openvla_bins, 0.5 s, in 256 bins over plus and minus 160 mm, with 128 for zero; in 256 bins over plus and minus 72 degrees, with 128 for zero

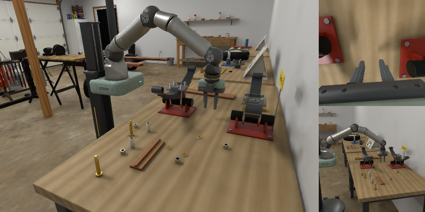R 236 -1 910, 4 93 37, 90 13 -42, 34. Base. Camera 1216, -3 -93 -37

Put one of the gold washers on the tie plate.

128 128 128 128 128 128 78 126 22 128
